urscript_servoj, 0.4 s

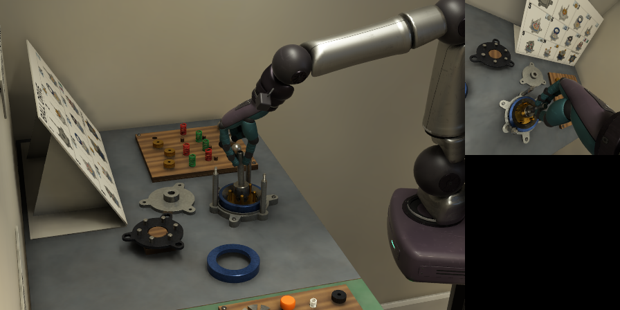R joints -12 5 9 96 -23 56 45, 503 118 103, -9 3 -100, 96 -27 -10, 5, tips 16 35 124, 24 53 126, 6 56 126, -10 43 56, -22 42 51. Torso joints 493. Base. Camera 454 1466 844, 4 -88 -48, -100 -6 3
servoj([-0.2056, 0.0793, 0.1555, 1.6735, -0.3981, 0.9693, 0.7909])
rq_move(241)
set_thumb([0.016, 0.035, 0.124])
set_index([0.024, 0.053, 0.126])
set_middle([0.006, 0.056, 0.126])
set_ring([-0.010, 0.043, 0.056])
set_little([-0.022, 0.042, 0.051])
set_torso([0.493])
set_base([0.000, 0.000, 0.0000])

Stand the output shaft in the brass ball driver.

servoj([-0.2373, 0.0233, 0.1680, 1.7782, -0.5174, 0.8789, 0.9222])
rq_move(255)
set_thumb([0.016, 0.044, 0.121])
set_index([0.023, 0.048, 0.124])
set_middle([0.006, 0.050, 0.123])
set_ring([-0.010, 0.044, 0.055])
set_base([0.000, 0.000, -0.0001])
